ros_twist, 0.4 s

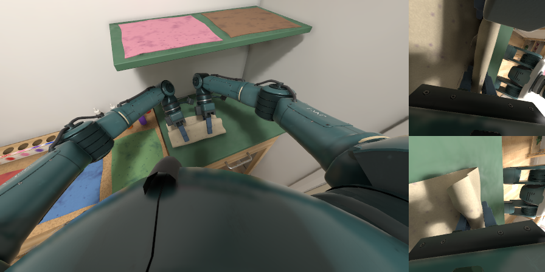R 467 -119 826, -61 0 -79, -79 -14 60, 24. L 448 -13 827, -58 -22 -79, -78 -13 61, 20. Base. Head -13 54. Camera 100 -16 1309, 57 -13 -81, -22 -97 0

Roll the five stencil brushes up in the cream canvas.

right_twist: {linear: {x: -0.011, y: -0.003, z: 0.005}, angular: {x: 0.03, y: -0.11, z: 0.00}}
right_gripper: {position: 0.029}
left_twist: {linear: {x: -0.011, y: -0.003, z: 0.005}, angular: {x: 0.00, y: -0.10, z: 0.00}}
left_gripper: {position: 0.026}
cmd_vel: {linear: {x: 0.000, y: 0.000}, angular: {z: 0.000}}
head: {pan: 0.00, tilt: 0.00}
